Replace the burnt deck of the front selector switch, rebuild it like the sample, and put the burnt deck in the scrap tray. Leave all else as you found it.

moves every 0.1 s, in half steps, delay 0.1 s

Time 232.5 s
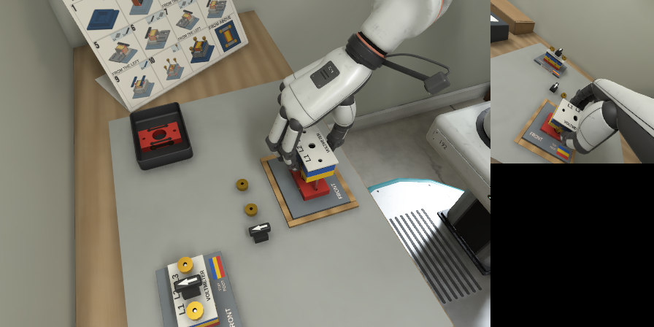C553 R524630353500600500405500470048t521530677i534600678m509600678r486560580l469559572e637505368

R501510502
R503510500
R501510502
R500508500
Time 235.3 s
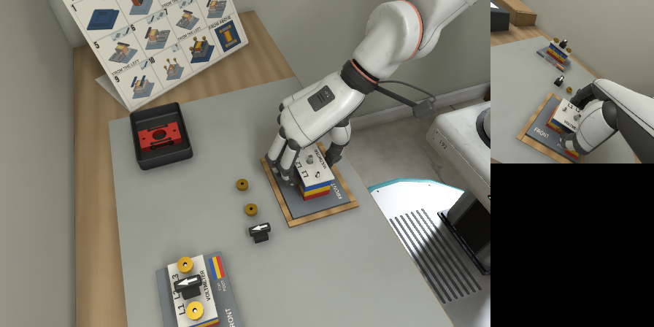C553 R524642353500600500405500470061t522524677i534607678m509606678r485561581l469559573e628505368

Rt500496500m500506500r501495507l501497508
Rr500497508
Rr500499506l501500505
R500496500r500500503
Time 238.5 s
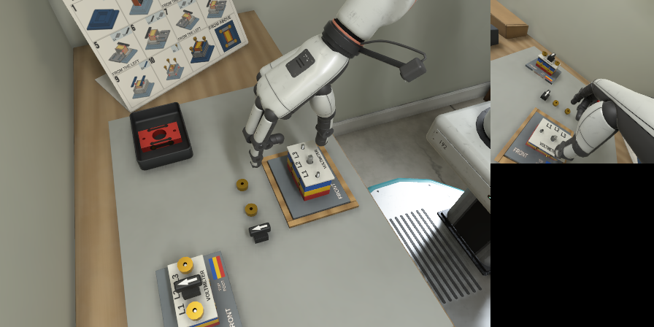C553 R514623352500600500405500470090t521493677i526641679m507567633r486557594l470555584e632505368

Rm501497485
Rm500499494
hold
hold
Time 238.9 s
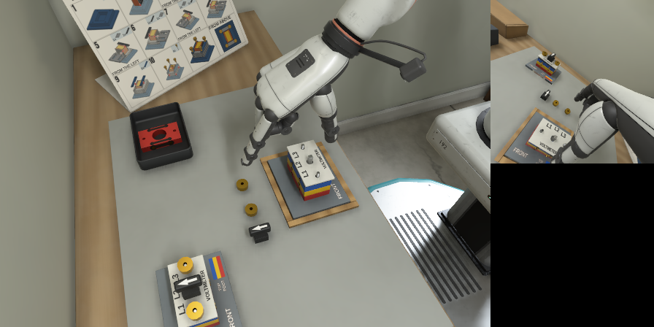C553 R514623352500600500405500470100t522484675i522649676m509562607r486557594l470555584e632505368

hold
R494500499t499512502i499488502
R489500498t499517502i499483502
R480498500t500516501i500485501
R472498499t500511500i500489500
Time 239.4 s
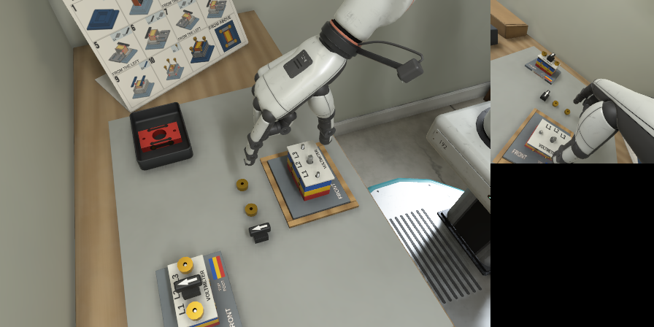C553 R512624352500600500405500470078t521499677i521633678m509562605r486557594l470555584e629505368

R463500498t500511500i500489500
R458500497t500513500i500489500
R453500498t500511500i500489500
R450504498t500509500i500489500
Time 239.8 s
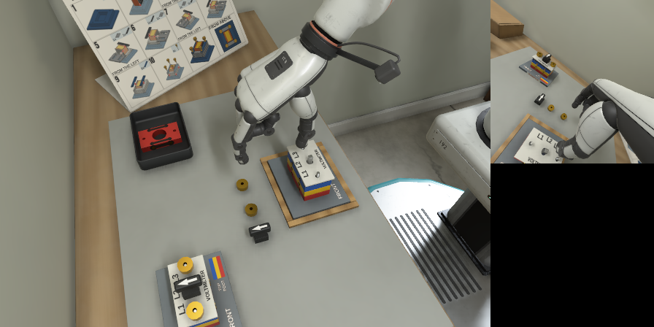C553 R503624351500600500405500470055t521514677i521619678m509562605r486557594l470555584e620506368

R452512496t500509500i500489500
R459518496t500509500i500488500
R468526497t500509500i500488500
R476536498t500510500i500494500
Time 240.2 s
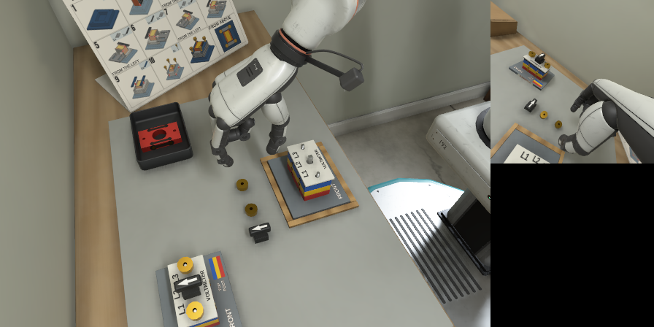C553 R493627351501600500405501470036t521525677i522604678m509562605r486557594l470555584e609508368

R487542500t500500499
R494542499t501505499i501491498m500500499r500500498l500500499
R500536500t500502500i500497500m500500501r500499500l501500500
R503530500t500504500r500500501l500500501
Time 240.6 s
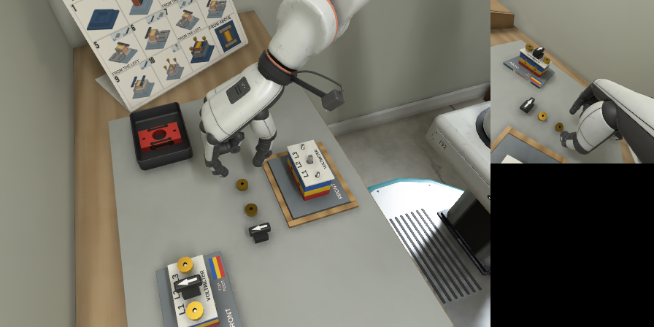C553 R490635350500600500405500470028t521530676i522598678m509561605r486557593l470555584e603510368

R503520500500502500500t500499500r500500501
R501510502t500508499i500491498m500501498r500501498l500500499
R500504500t500501500i500500499m500501500r500500499l501500500
Rt500503500i500497499l501500500
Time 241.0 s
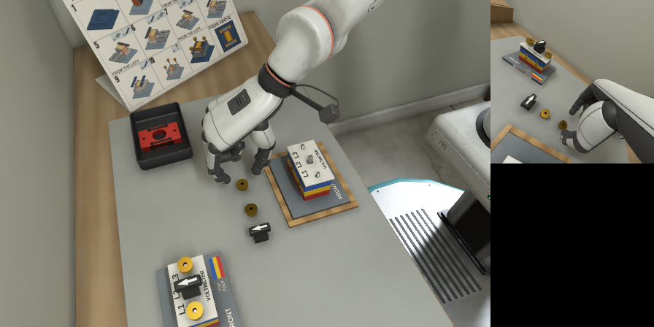C553 R490640351500600500404500471019t522537676i522593677m509562604r486557593l469555584e600511367

R503498500t500498501i499504501r500500501
hold
hold
hold
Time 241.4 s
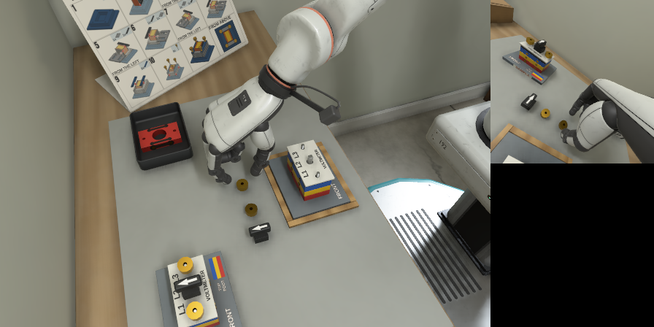C553 R490641351500600500404500471023t521535677i522597678m509562605r486557593l470555585e600511367

R500508500
R501520502
R501530502
R501528502
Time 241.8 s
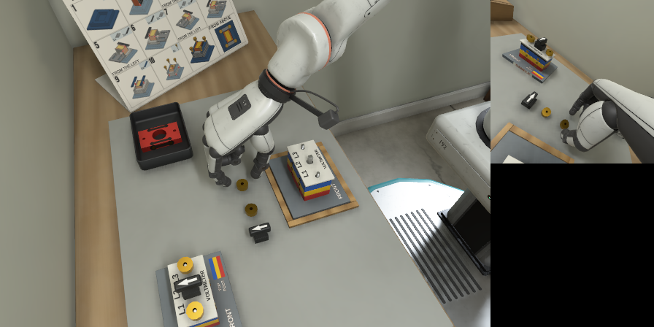C553 R490645351500600500404500471023t521535677i522597678m509562605r486557594l470555585e598512367

R502522499
R502516499
hold
hold
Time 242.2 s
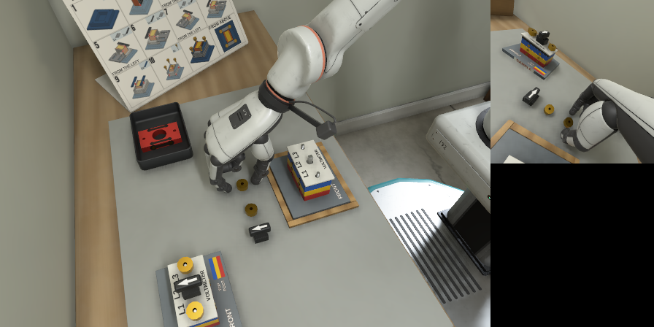C553 R490648350500600500404500471023t521535677i522597678m509562605r486557594l470555585e595513367

Ri500501500
hold
Rt500504500i500497500
Rt500506500i500495500
Rt500506500i500495500
Rt500505500i500494500
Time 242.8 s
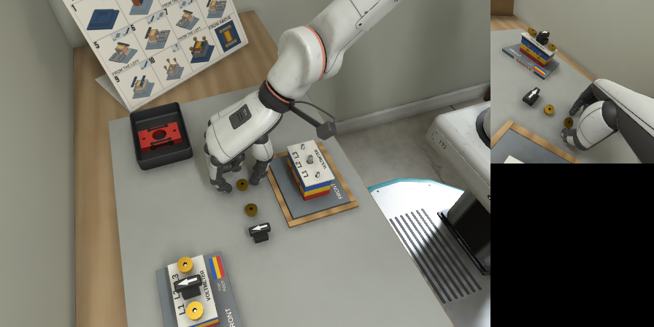C553 R490648350500600500404500471019t522539677i522595678m509562605r486557594l470555585e595513367

Rt500505500i500494500
Rt500505500i500493500
Rt500505500i501493500
Rt500501500i501492500
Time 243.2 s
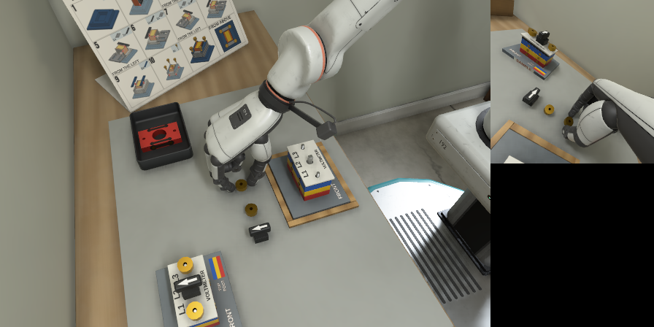C553 R490648350500600500404500471010t522545677i522589679m509562605r486557594l470555585e595513367

Rt500503499i500494498
Rt501509497i501491496m500500497r500500497l500501498
Rt502515496i502488496m500499495r500500496l501500496
R501500502i502488496m500500495r500500496l501501496
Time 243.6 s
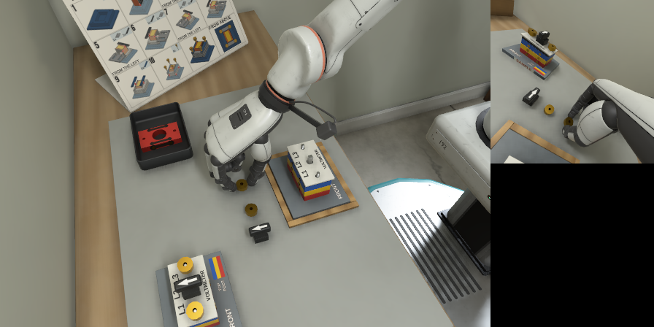C553 R490648350500600500404500471007t521545677i522586678m509562604r486557592l470556583e595513367

R501498502t501514496m500500495r500500496l501501496
R503488500m500500496r500500496l501501496
R503472500m500500496r500501496
R500446500498498501500t502513496m500500496r500501496l500501497
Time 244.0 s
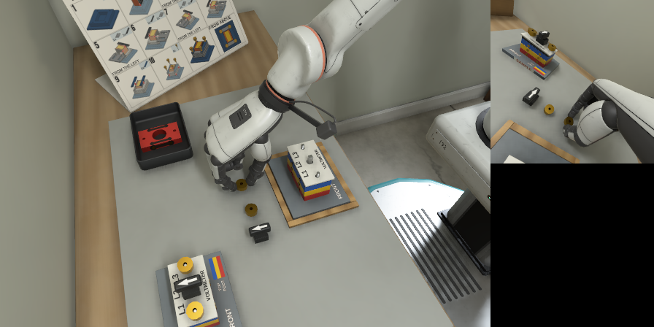C553 R490647350500600500404500471006t521547676i522586678m509562598r486557586l470557578e597513367

R501428502m500500496r500501496l500501497
R512416506500500500500m500500496r499501496l500501497
R524414509m500500496l500501497
R545430516t503512497m500501496r499502498
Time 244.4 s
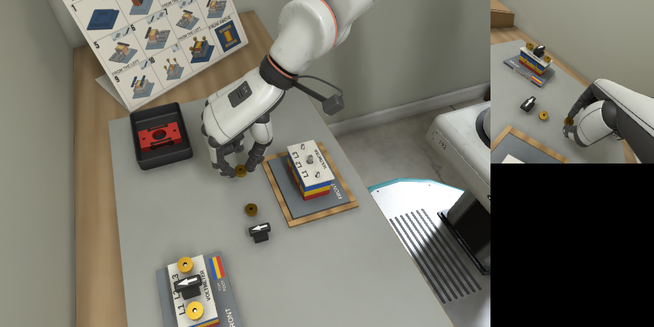C553 R492631351499600500405499470006t521547676i522586678m509563593r486558581l470558574e609508368

R565454523
R582478528
R587492529t502513496r500502499l500501500
R586502530
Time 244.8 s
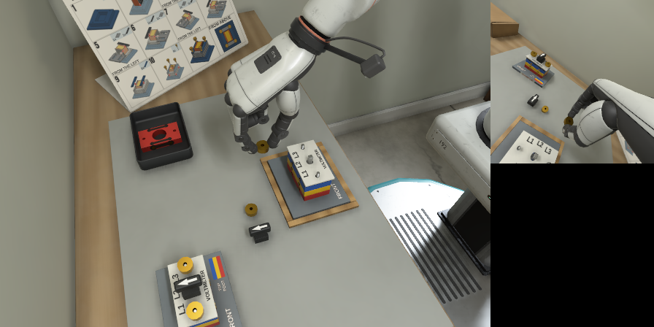C553 R504623355499600500404499470007t522546676i522586678m509564589r486560580l469559573e623506368

R580508529
R556516520
R530520510
R514516505
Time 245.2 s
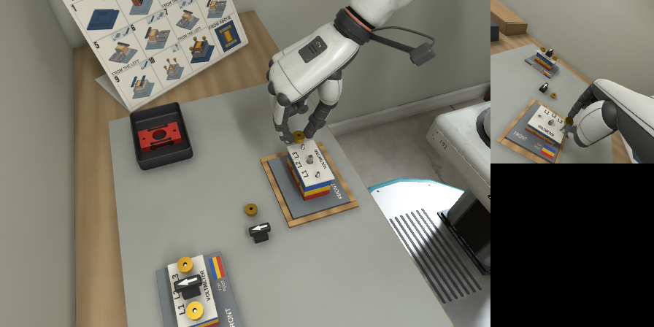C553 R520625361499600500404498470007t522546676i522586678m509564589r486561580l469560572e637505368

hold
hold
hold
R500502500
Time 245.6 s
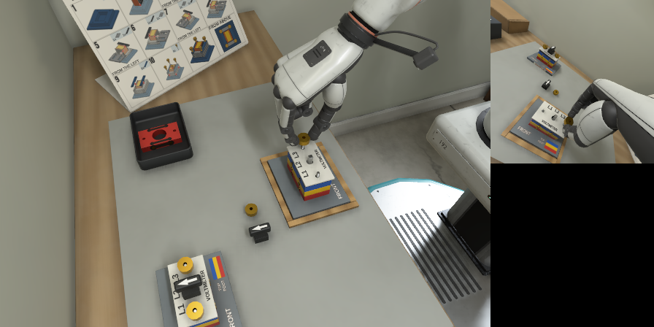C553 R521626361500600500405500470007t522546676i522586678m509564589r486561580l469560572e637505368

R500504500
R501508502
R501510502
R500510500
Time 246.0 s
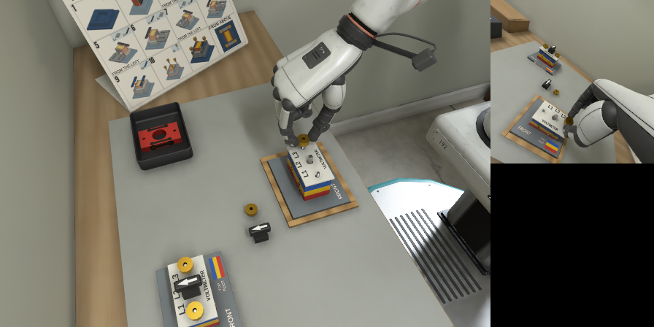C553 R521627361500600500405500470007t522546676i522586678m509564589r486561580l469560572e636505368

R500510500
R502510499
R503506500
hold
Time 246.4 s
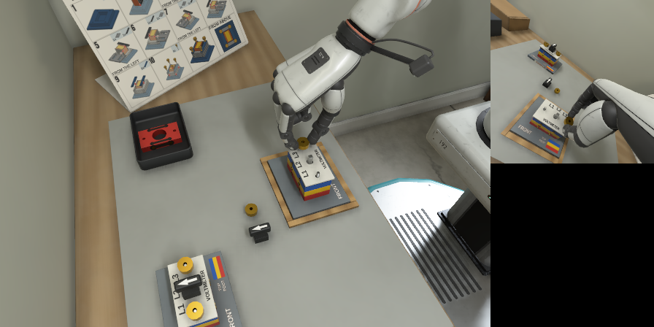C553 R521630361500600500405500470007t521546676i522585678m509564589r486561580l469560572e635505368

hold
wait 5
Rt500497500i499503500m499497499r499498500l501499501
Rt500495500
Rt500495500
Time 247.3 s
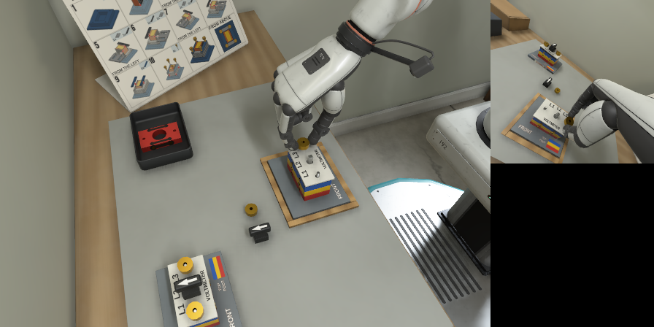C553 R521630361500600500405500470010t521544676i522588678m509561589r485560580l469559573e635505368

Rt500498500i500501500m499498500r500498500l501499501
Rt500501500i500499500
Rt501502500i502500500m500499501r500498500l501499501
Rm500499501r500498501l501499501
Ri501501500
Ri501501500m500499501r500499501l502499501
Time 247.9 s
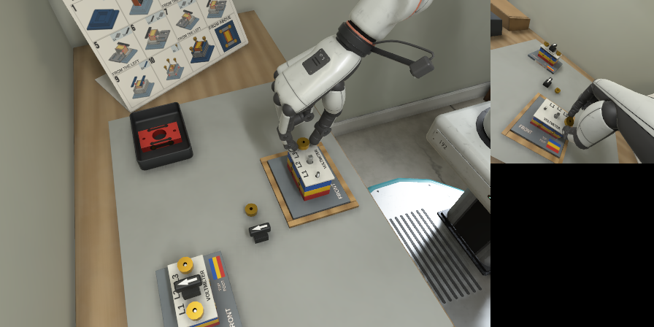C553 R521630361500600500405500470009t522543676i524589678m508559589r485556581l469557574e635505368

Rm500499501r500499501
Ri502500500m500499501r500498501l502499501
hold
R504498499i505500500l502498502
R522498493r500499500
R537500492
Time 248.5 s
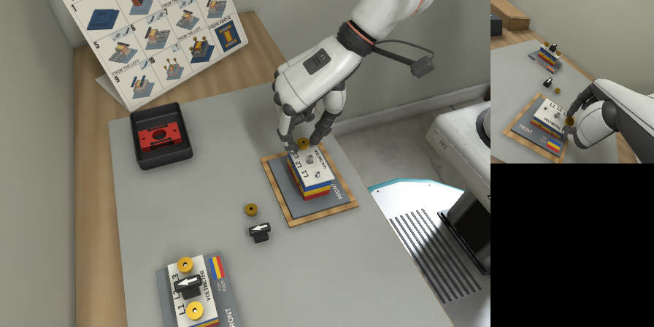C553 R523630361500600500405500470009t522543676i529590678m508557590r486554584l471554576e637505368

R512498509
R477500530i501497499
R478500550i500494498
R496500554i498490497
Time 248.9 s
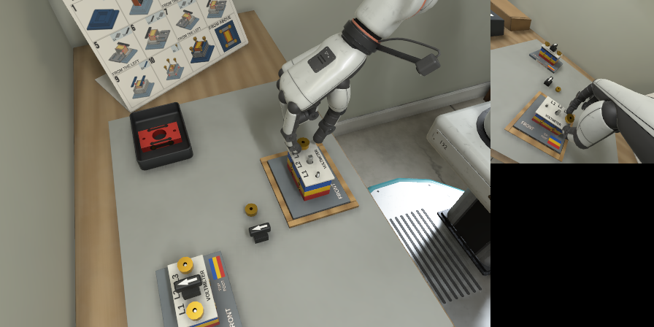C553 R523630363500600500405500470011t522543676i531594679m508557591r486554584l471554577e637505368

R476498521i497485496
R445500481i498484495
R471502462i500497499
R516500458i501507503
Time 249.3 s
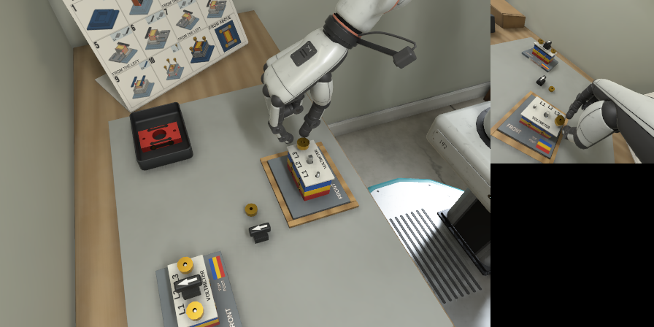C553 R516630364501600500405501470004t519543676i529579674m508557591r486554584l471554577e629505369

R521496449t502500501i501510504
R506498445t507503501i501507502
R527500479500500500500t510512499
R553498523t508520497
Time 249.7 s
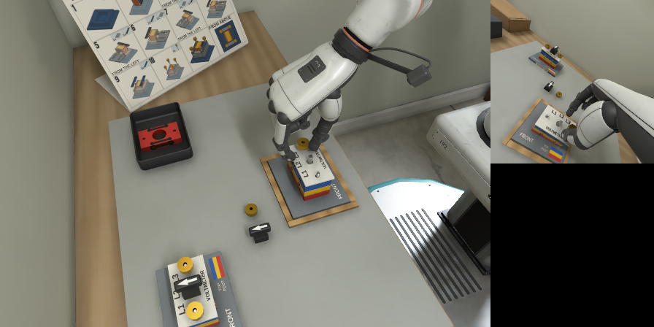C553 R521630356500600501405500470009t523543677i530589678m508557591r486554584l471554577e635505368

R530498543t502508498
R485500544t498497500
R480502550t496492501i499500500
R494500555t497493501i498495499
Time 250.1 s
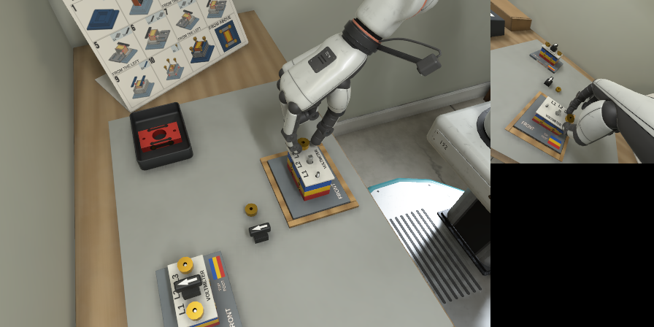C553 R522630365500600500405500470008t524547676i531595679m508557591r486554584l471554577e636505368

R474500522i497489497
R445500481t499498500i498486496
R470502460i500498499
R517500457i501505501
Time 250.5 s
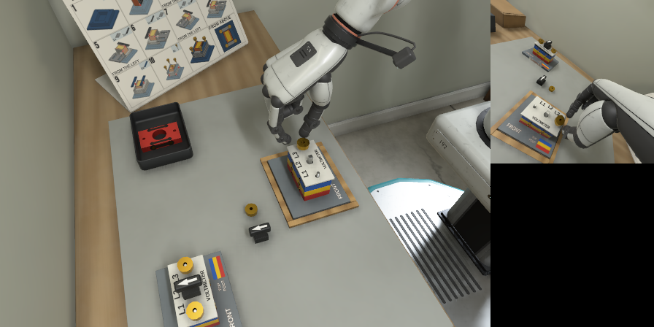C553 R516630364501600500405501470006t520543676i528583676m508557591r486554584l471554577e629505369

R522496450i502507502
R507496447t507503501
R527498479t510512499
R553498520t508520497
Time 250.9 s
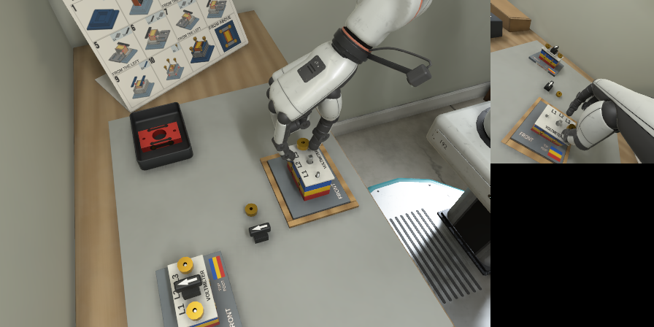C553 R521630357500600501405501470009t523543677i530589678m508557591r486554584l471554577e635505368

R529498541t503509498
R485500544t498497500
R480502550t496492501
R494500555t496493501i498494499
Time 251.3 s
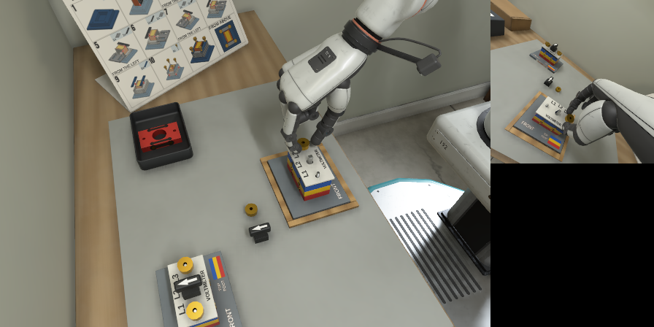C553 R522630365500600500405500470008t524547676i531595679m508557591r486554584l471554577e635505368

R473498521i497489498
R445500481i498486497
R473502461t500499500i500498499
R517500457i502505501
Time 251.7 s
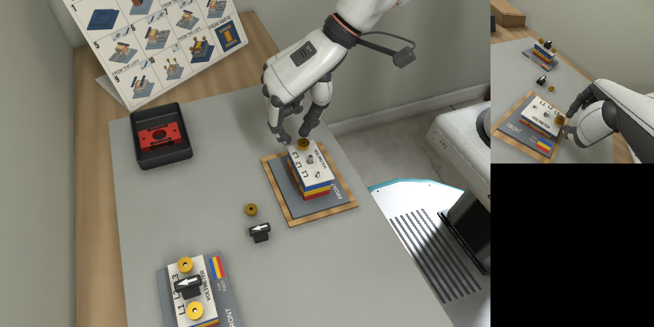C553 R516630364501600500405501470005t520544676i528582676m508557591r486554584l471554577e629505369

R521496449
R506498445t507502500i501504501
R527498479t510511499
R553498523t508519496
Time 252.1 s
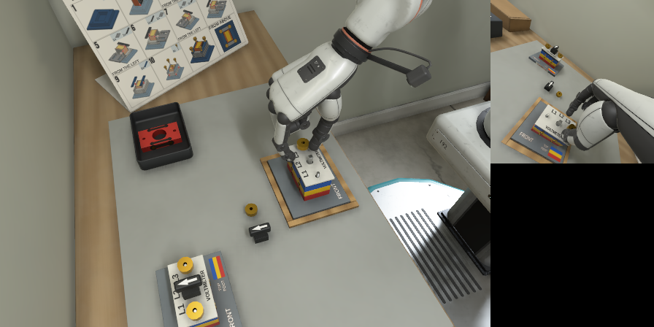C553 R521630356500600501405501470010t523542677i530589678m508557591r486554584l471554577e635505368

R529498541t502510498
R486500541t498498500
R480502550t496492502
R496500554i498494499
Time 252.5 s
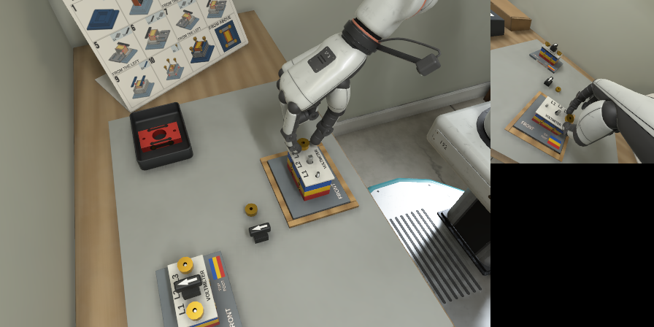C553 R522630365500600500405500470008t524547676i531595679m508557591r486554584l471554577e635505368

R473498521t498496501i498489498
R445500481i498486496
R473502461i500497499
R517500457i501505501
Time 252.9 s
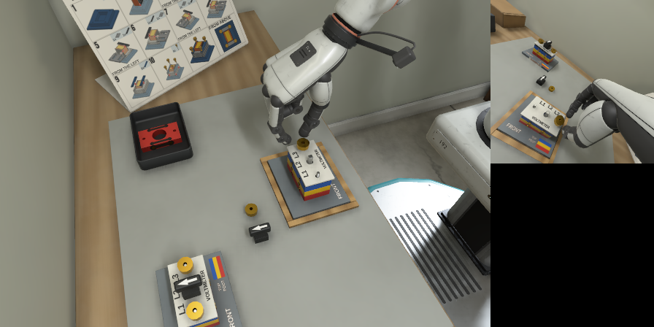C553 R516630364501600500405501470005t520543677i528582676m508557591r486554584l471554577e629505369

R521496449i501507502
R506498445t507503499
R527498479t509512498
R553498523t507519495i500501500
